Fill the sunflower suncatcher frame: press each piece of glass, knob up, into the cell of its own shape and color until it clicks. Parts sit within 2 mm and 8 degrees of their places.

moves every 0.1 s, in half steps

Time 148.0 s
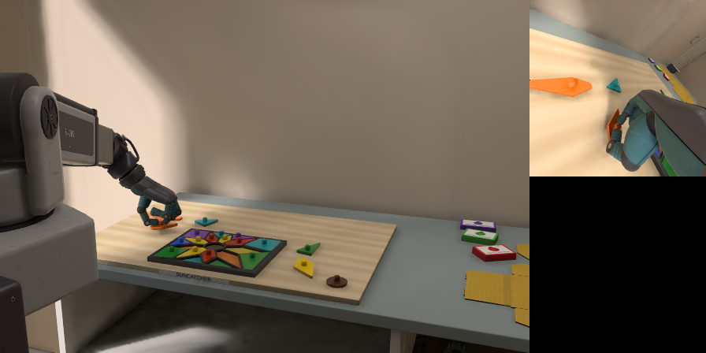C514 R439614587500600500597500523000t518535604i519558604m507533576r492529569l483531561e413558552

R502488500500496500500
R504478498500492500500
R507474493500482500500
R511476489500472500500
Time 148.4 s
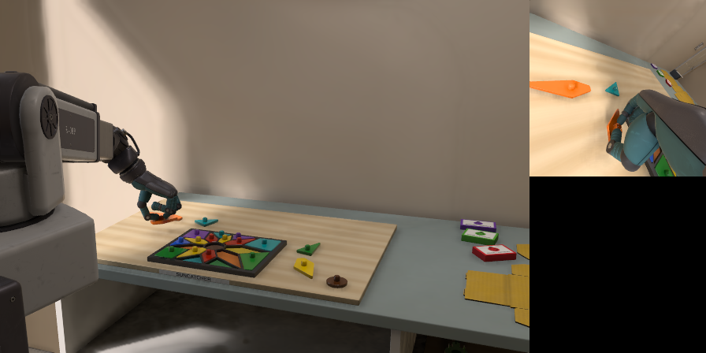C514 R440610586501600500594499533000t518535604i519558604m507533576r492529569l483531561e414555549

R516478484500458500500
R518480480500446502500
R519484476502440502500
R521488475502436502500
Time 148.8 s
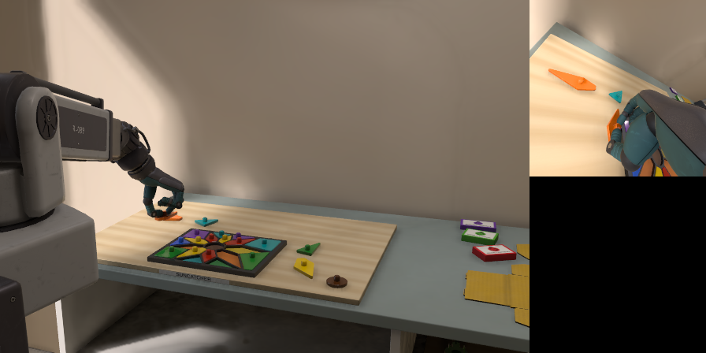C514 R443606582500600500578500563000t518535604i519558604m507533576r492529569l483531561e422551537

R521492475500434500500
R521494475500434500500
R521496475500436502500
R521498475500436502500
